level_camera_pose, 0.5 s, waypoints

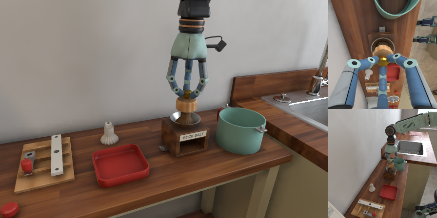R 65 213 575, -1 100 -1, -16 -1 -99, 19, tips 0 -17 146, 19 9 147, -11 8 145. Base. Camera 381, 1 42 91, 100 -3 0
R516553394499600499484499401019t500500500i500500500m500500500 B500500500

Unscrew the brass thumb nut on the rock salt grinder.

R517553394499600499522499403004t499519490i475478482m519493489
